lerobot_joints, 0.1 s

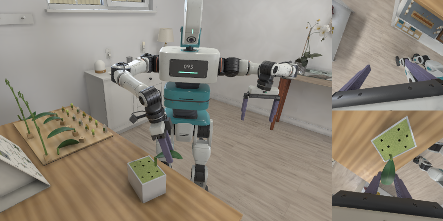R joints 94 16 -95 56 -71 77 128, 596 -50 186, 0 31 -95, -100 -1 0, 45. L joints 126 93 -111 136 -81 102 -136, 278 361 218, 0 0 -100, 0 -100 0, 128. Torso joints 395. Base. Camera 1283 -2 713, -90 -9 -43, -11 99 2
{"right_j1.pos": 93.7, "right_j2.pos": 15.8, "right_j3.pos": -95.0, "right_j4.pos": 56.0, "right_j5.pos": -70.9, "right_j6.pos": 77.4, "right_j7.pos": 127.8, "right_grip.pos": 35, "left_j1.pos": 125.9, "left_j2.pos": 93.3, "left_j3.pos": -111.1, "left_j4.pos": 136.3, "left_j5.pos": -80.6, "left_j6.pos": 101.5, "left_j7.pos": -135.7, "left_grip.pos": 100, "t1.pos": 394.9, "forward.pos": 0.0, "left.pos": 0.0, "turn_left.pos": 0.0}

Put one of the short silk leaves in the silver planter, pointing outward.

{"right_j1.pos": 93.0, "right_j2.pos": 14.7, "right_j3.pos": -96.0, "right_j4.pos": 56.0, "right_j5.pos": -72.2, "right_j6.pos": 74.3, "right_j7.pos": 135.1, "right_grip.pos": 32, "left_j1.pos": 125.9, "left_j2.pos": 93.3, "left_j3.pos": -111.1, "left_j4.pos": 136.4, "left_j5.pos": -80.6, "left_j6.pos": 101.5, "left_j7.pos": -135.6, "left_grip.pos": 100, "t1.pos": 394.9, "forward.pos": 0.0, "left.pos": 0.0, "turn_left.pos": 0.0}
